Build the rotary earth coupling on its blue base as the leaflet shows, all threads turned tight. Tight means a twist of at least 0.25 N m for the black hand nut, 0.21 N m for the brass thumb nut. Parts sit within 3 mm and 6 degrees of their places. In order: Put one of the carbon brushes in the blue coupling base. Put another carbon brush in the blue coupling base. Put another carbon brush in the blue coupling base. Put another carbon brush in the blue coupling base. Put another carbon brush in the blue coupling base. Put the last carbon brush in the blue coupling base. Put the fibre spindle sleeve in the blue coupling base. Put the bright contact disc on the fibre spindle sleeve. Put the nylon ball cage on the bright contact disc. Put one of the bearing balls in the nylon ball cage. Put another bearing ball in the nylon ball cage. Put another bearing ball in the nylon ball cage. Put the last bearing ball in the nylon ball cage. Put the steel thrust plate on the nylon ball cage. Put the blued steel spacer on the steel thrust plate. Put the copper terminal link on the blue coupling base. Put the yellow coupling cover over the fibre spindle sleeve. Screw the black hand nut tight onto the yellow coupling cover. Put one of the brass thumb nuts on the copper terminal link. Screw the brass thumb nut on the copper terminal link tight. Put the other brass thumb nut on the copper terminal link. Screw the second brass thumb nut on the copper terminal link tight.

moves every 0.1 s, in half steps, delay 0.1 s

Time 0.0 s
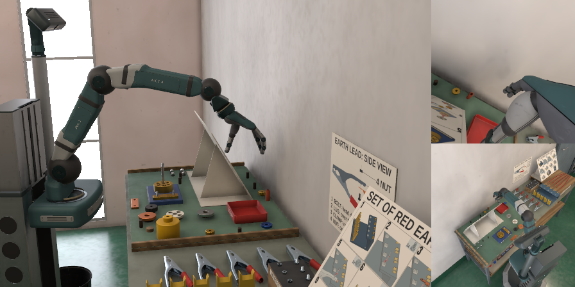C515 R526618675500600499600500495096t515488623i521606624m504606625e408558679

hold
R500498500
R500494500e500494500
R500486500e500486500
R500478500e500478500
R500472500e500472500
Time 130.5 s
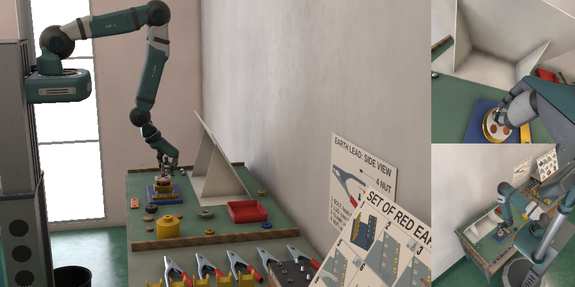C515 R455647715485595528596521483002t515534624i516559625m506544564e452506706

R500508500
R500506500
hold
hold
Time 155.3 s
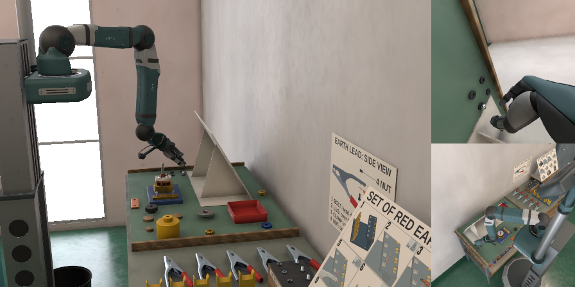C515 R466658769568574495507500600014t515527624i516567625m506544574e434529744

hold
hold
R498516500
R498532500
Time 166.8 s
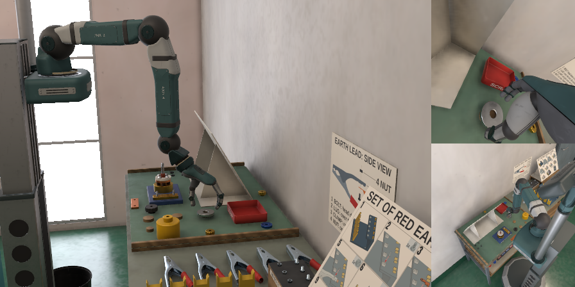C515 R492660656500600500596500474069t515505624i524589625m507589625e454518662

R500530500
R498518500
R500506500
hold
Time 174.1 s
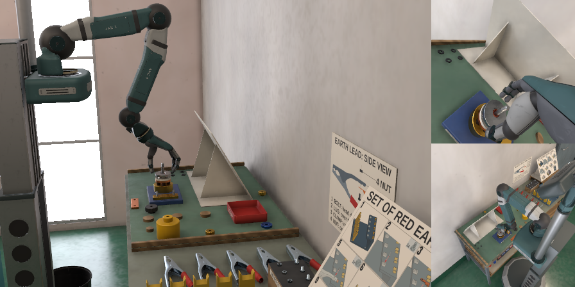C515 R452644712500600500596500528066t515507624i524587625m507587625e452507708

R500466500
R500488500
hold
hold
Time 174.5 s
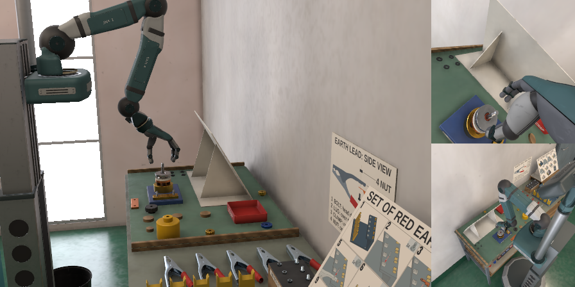C515 R452636712500600500596500528066t515507624i524587625m507587625e450499707

Ri499501500m500499500
Rt500496501i497505501m499489498
Rt500489500i494512500m498467481
Rt501484499i494515499m499461462
Rt501486498i494512497m501470458
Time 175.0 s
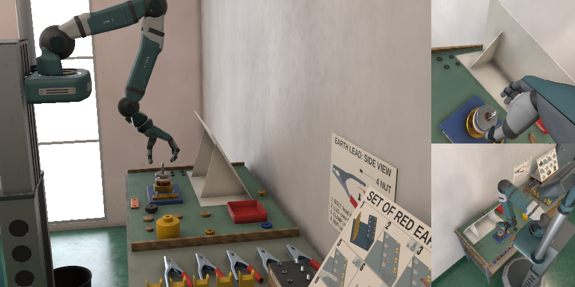C515 R452636712500600500596500528066t515502625i521593626m505573621e450499707

hold
Rt500496499
Rm500499494
Rm500500495
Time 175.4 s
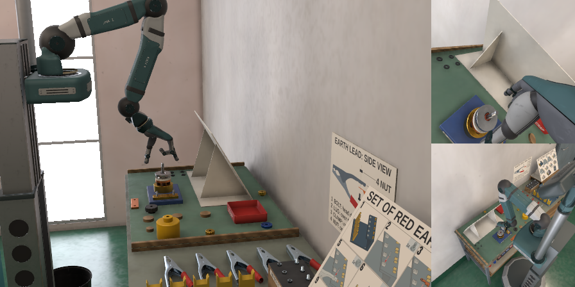C515 R452636712500600500596500528069t516489623i516602625m506543579e450499707

hold
hold
R502500467497504497500t500504501i500499500
R504500431491508494500t500516501i500489500
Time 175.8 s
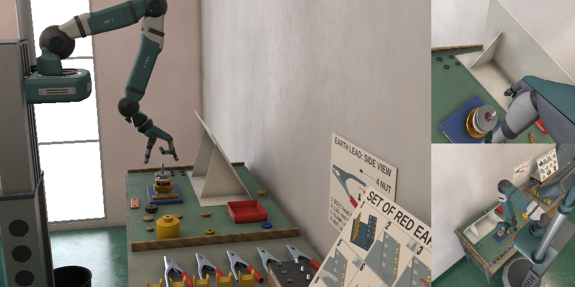C515 R452636712500600500596500528070t515488623i515601625m506543575e450499707

R511500406487512493500t500517499
R517500397485512494500t500514495
R527500396483514496500t500511489i500492488
R540500396483514496500t500511485i500488482
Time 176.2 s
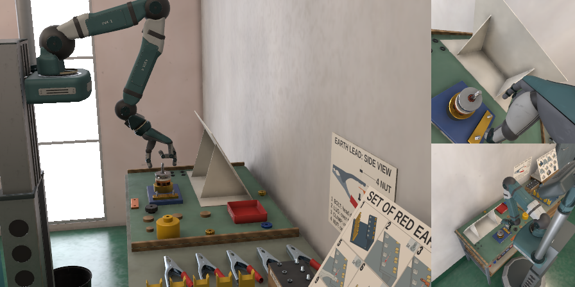C515 R454636695504600492598498521047t516505622i515590625m506543575e453500693

R554500404484510496500t500505491i501490484
R567498411486508497500t500505493i500498493
R577498420488506497500t500501498i500501501
R585500430488504497500t500505498i500498501m500500498
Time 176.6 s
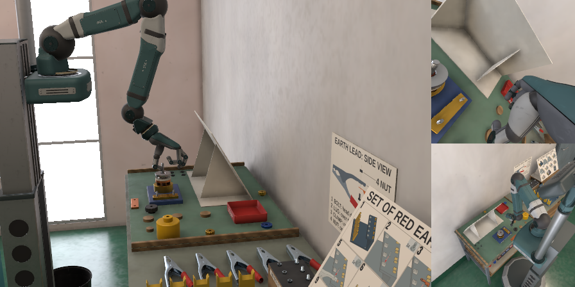C515 R464636675505598481599497514031t516514609i516578608m506543575e452498676

R591500438490500500500t499500501i500498499m500500499
R596498445492500500500t500504500i501495497m500500498
R599498450492500498500t500506500i501493497m500500497
R598498452492498498500t501500498i500501499m500500501
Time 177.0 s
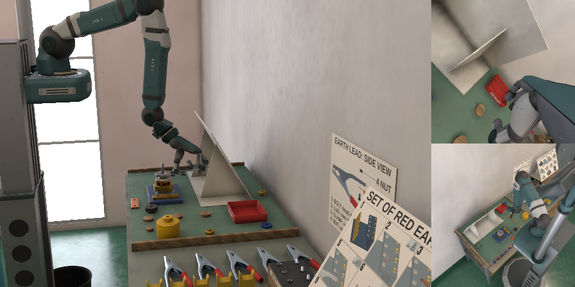C515 R483636662505596474599498513027t516517608i516576608m506543573e451497668

R598498452492498500500
R598500452494498501500t500496499i499505501
R598500454494498499500
R600500454492496498500
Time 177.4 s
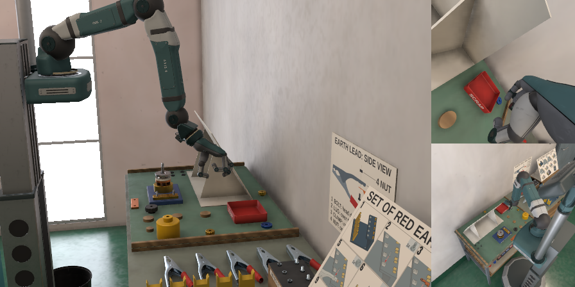C515 R504636651506595469599499514027t516518607i516576607m506543574e451500665

R600504454492496498500
R597512456492496500500
R593526457494496499500
R588542460494496499500
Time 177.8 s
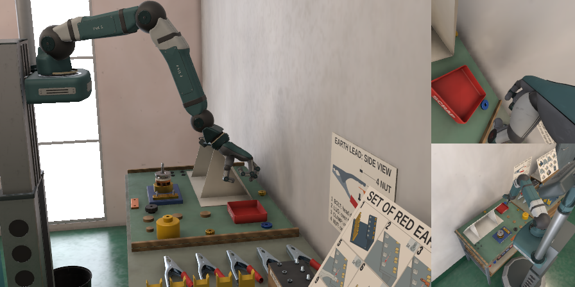C515 R524637641507593465599499517028t516517607i516577608m506543574e453509662

R574564467494496499500
R555578476
R532580487497498497500
R514568495
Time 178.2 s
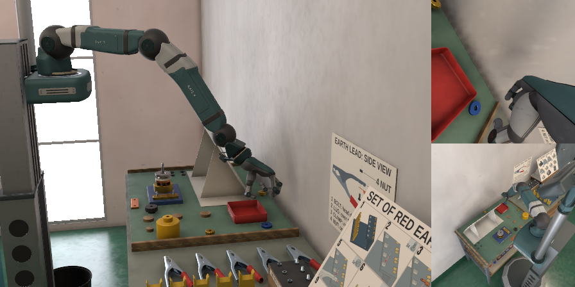C515 R540649633507592462598501519028t516517607i516577608m506543574e454532660

R504542501
hold
hold
R500500502500500500500
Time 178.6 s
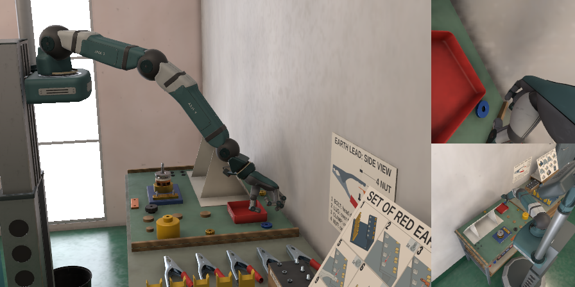C515 R542658632508592461598500520028t516517607i516577608m506543574e453544661

hold
hold
R498518500
R496534501
R496546501
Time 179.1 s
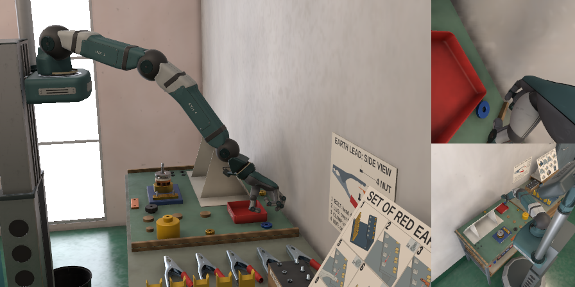C515 R542659632508592461598500520028t516517607i516577608m506543574e452545661

R500548502
R500544500
R500534500
R500516500
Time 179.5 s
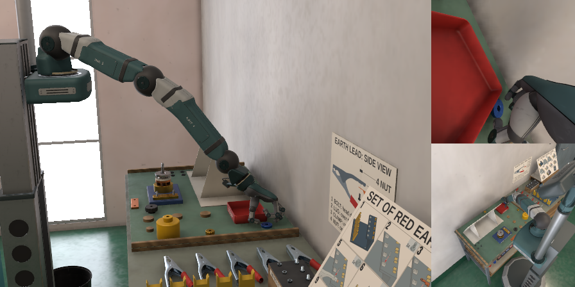C515 R541669632508592461598500520028t516517607i516577608m506543574e449558662

R500506502
hold
Rt501506499i501495500
hold
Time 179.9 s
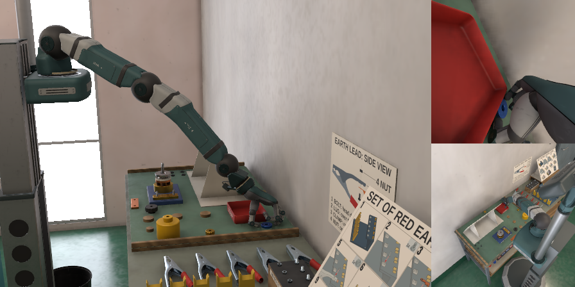C515 R541671632508592461598500520028t516517607i516577607m506543574e447562662

Rt501505500
Rt500498500i501495500
hold
Ri500495500
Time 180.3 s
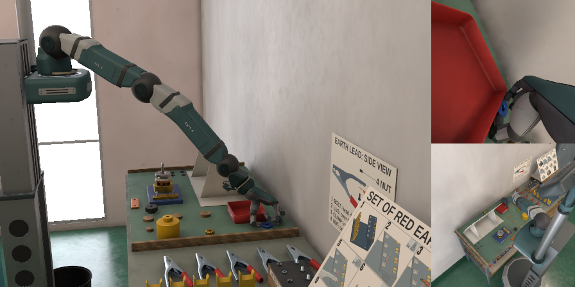C515 R542671632508592461598499520022t517522606i516574607m506543574e447562662

Ri501495500
Rt500499500
Ri500500501
R496504499t500502500i500499500m500500499
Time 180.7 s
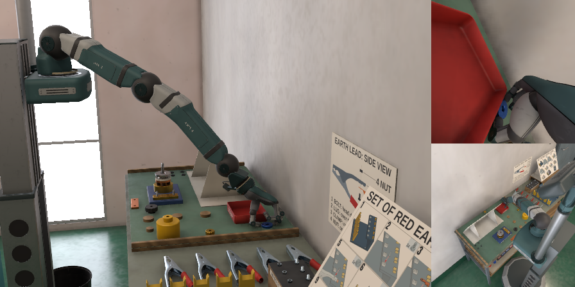C515 R542671633508592461598499520023t517519606i517570607m506543574e447562663

Rt500504500i500497499m500500497
hold
Rm500500497
Rt500503500i500496500m500500497
Rm500500497
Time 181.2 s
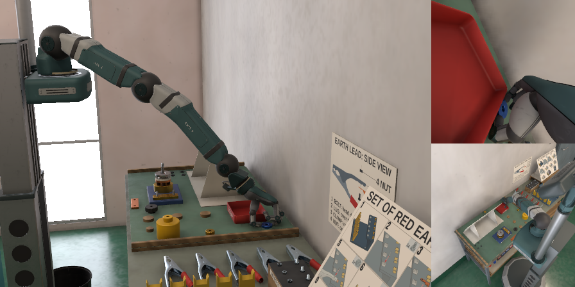C515 R542671633508592461598499520020t516521606i517570607m506543571e447562662

Rm500500497
Ri501495499m500500497
Rt501503499m500500497
Rm500501498
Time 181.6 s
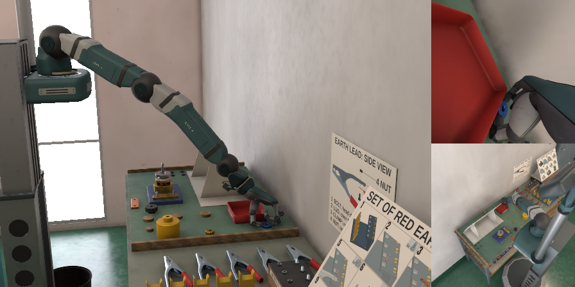C515 R542671633508592461598499520019t516522607i517569607m506543567e447562662

hold
hold
R490502498506508501500
R485502494514516503500
R481502493520522503500
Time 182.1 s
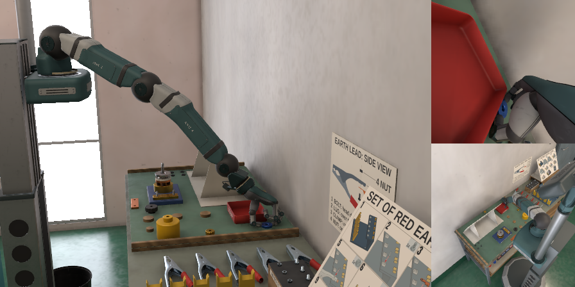C515 R541671632508592462598499518019t517523606i517569607m506544565e447561662

R482502491522526503500t500502499
R482502489522528501500
R484502490522528501500
R486502490521528499500
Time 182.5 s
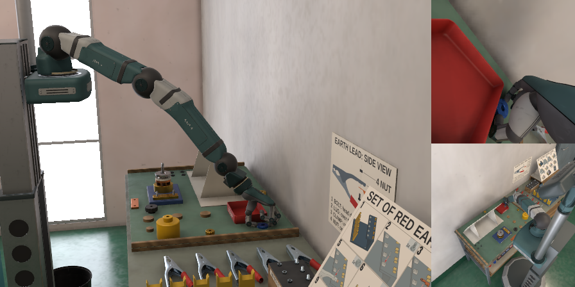C515 R537671632501597475600499500019t517523606i517569607m506544565e448558660

R486502490521530499500m500500499
R486502488521530497500
R486504488519530496500i500496499
R486502488520530495500i500495499
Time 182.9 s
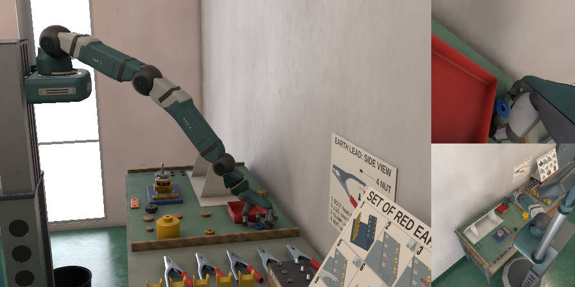C515 R535671630498600491598500479019t517523606i517569607m506544565e448555658

R486502488520530495500
R489502487518530494500
R489502487518528492500
R488502489516526492500
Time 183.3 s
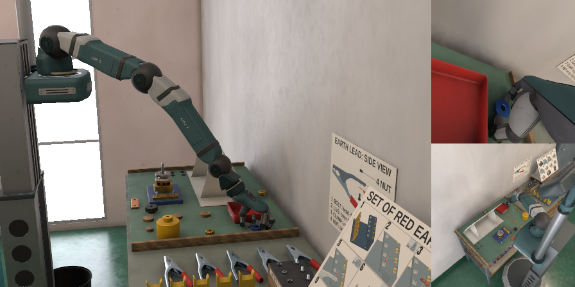C515 R532671629502600504591500458019t517523606i517569607m506544564e448553656

R490502489514524493500i500496499
R496502493509514496500t499500500i500499500
Rt500499500i500501500
Rt499496500i499503500
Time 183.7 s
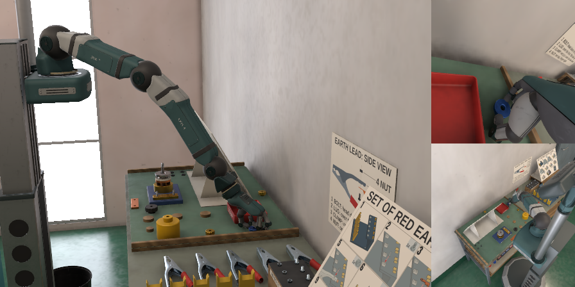C515 R531671627509599513583500444019t518523606i517570608m506544564e448552654

Rt498495501i499505500
Rt497493501i499508500m500499504
Rt497493501i499509500m500500506
Rt497493501i499509500m500500506
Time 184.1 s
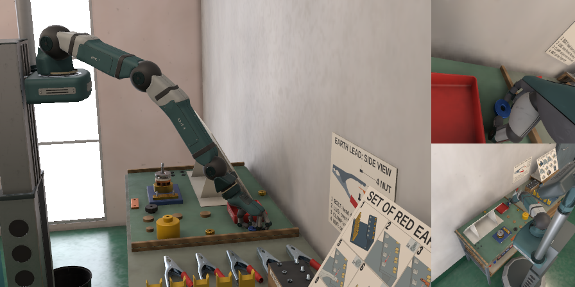C515 R531671627509599513583500444023t516520606i517572607m506544565e448552654

Rt499494500i498508500m500500506
Rt500494500i498508500
Rm500500503
R500504498
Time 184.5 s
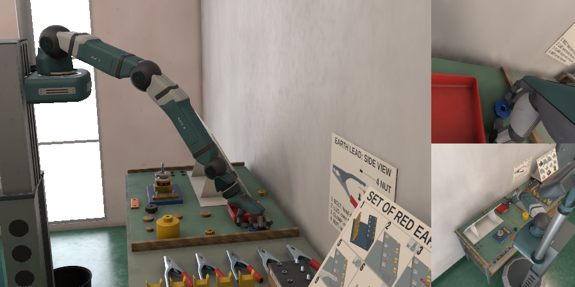C515 R531671627509599513583500444027t515518607i517576607m506543573e448552654

Rt501494500i498507501
R500504498500502498500i498507501
hold
Rt502494499
hold
R501504496500500500500i497506501
R498504500495492503500
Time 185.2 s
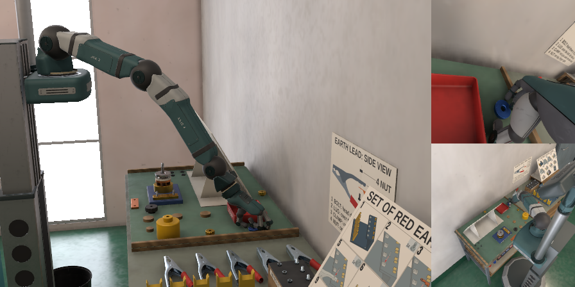C515 R531671627509599513583500444030t515515607i517577607m506544574e448551654

R495504503490484506500
R495506503492486506500t501498499i499504500
Rt499503499i500496499m500500499
Rt499506499i501493499m500500497
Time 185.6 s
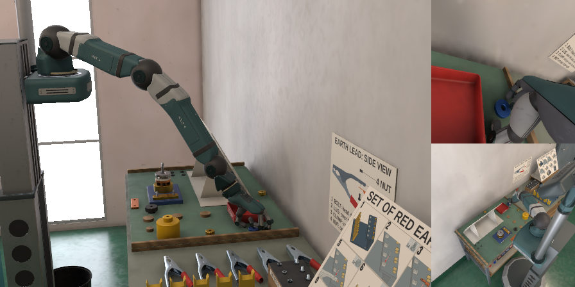C515 R530671627505599509587500451034t518514607i515582608m506544574e449551654

Ri501493499
R500506500i501496499m500500497
Rt499504499i501496499m500500497
Rt499505499m500500497
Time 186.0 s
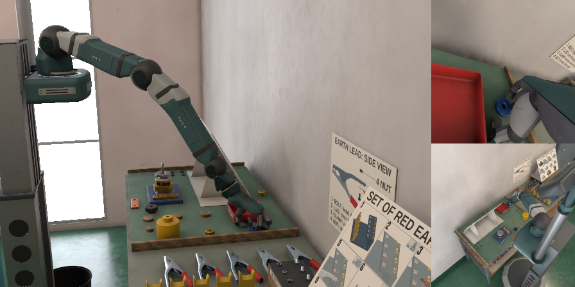C515 R530671628504599509587501451027t517517607i516575607m506544571e449551654

Ri500497500m500500497
Ri500498500m500500497
R502502500t500503500i500498500m500500497
Rt500503500
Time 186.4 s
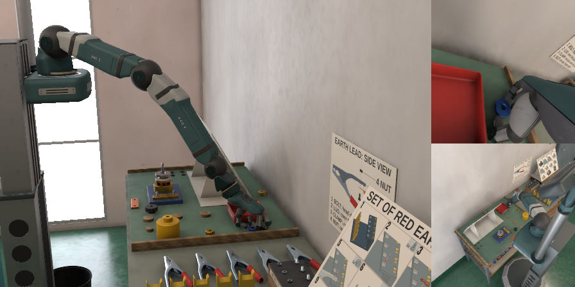C515 R530672628504599509587501451022t517521606i517572607m506544567e448551654

Rt500503500i500498500m500501498
Rt500504500i500498500
R502488500i500498500
R502464500i500497500
R500434502
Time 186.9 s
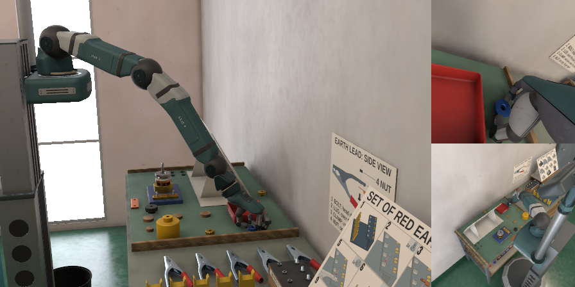C515 R529670628504600509587501451020t517523606i517571607m506545564e449550654

R492410506m500499501
R480400514t500503499
R468400523500498500500i501497499
R450412535500496500500t501504499
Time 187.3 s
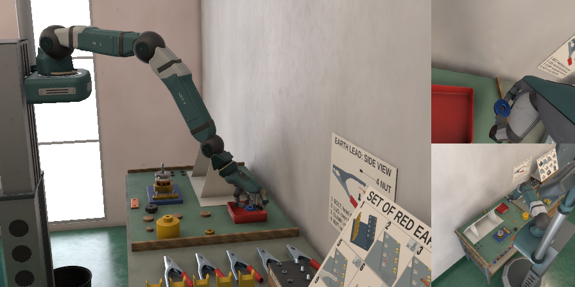C515 R527652629505599509587500451019t516523606i517571607m506544565e452530653

R435432546i501496499
R423452555500496502500i500496499m500501499
R416470560500494502500
R411484561500494502500
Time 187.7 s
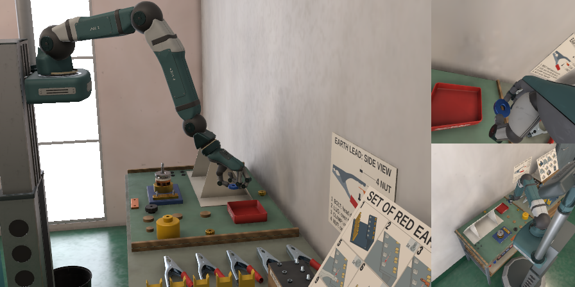C515 R513639639506599508589499454019t517524606i517570607m506544565e450508656

R409494562501494502500
R411500563501494502500
R410500565500492502500
R412500565500490500500
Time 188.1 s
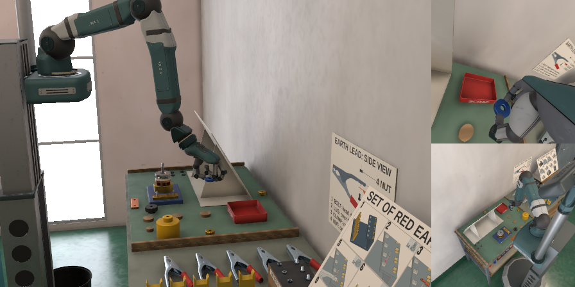C515 R494638652505599509591499458019t517524606i517570607m506545564e449499660

R412502567500490500500
R415502570501488502500
R419502573501486502500
R423500578500484500500
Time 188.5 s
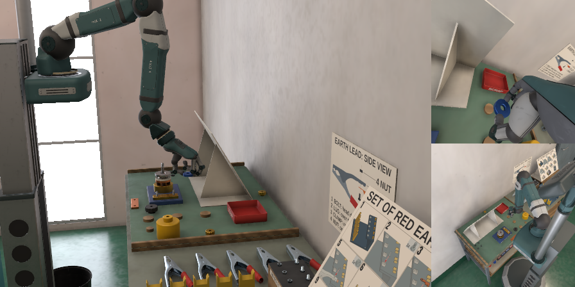C515 R476638666504600509594500465019t517524606i517570607m506545564e450498665

R428502583500480500500
R437502592500476502500
R445500598501472502500
R455500602502468500500
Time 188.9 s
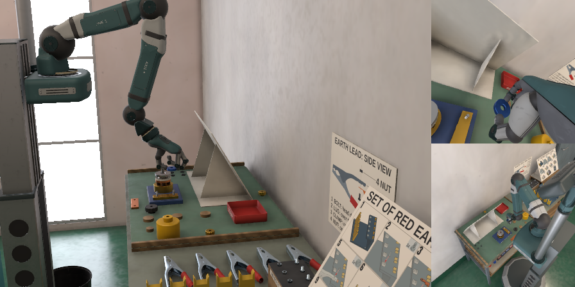C515 R462638683502600509598500480019t517524606i517570607m506545564e453500677

R460500606500466500500
R466494605500466500500
R470486600502466500500
R477494579502474500500
